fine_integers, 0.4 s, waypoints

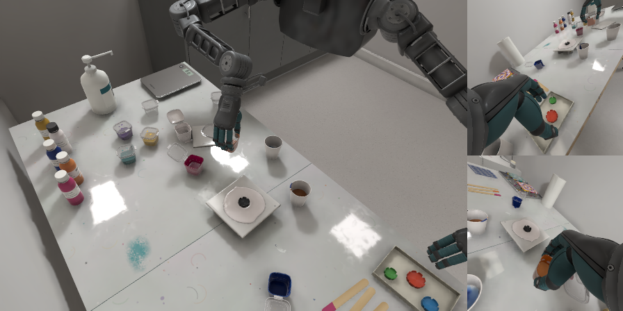R 549 35 111, -2 10 -99, 95 31 1, 44, tips 16 15 125, 21 73 125, 4 75 126, -13 73 122. L 503 642 122, -8 -12 -99, -78 62 -1, 66, tips 15 -6 125, 21 -87 125, 4 -88 125, -12 -88 122. Base. Camera 1065 478 787, -51 -44 -74, -65 76 0
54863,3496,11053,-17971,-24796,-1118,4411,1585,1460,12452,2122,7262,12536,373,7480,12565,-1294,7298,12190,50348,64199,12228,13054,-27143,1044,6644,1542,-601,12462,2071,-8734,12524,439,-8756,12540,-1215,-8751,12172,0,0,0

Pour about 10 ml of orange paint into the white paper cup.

52086,5171,11479,-14823,-27408,-386,2936,1553,2317,12369,2111,6873,12473,384,7266,12451,-1263,7066,12110,50354,64217,12241,13055,-27146,1039,6689,1548,-608,12464,2065,-8812,12527,443,-8772,12542,-1210,-8748,12175,18,0,-2
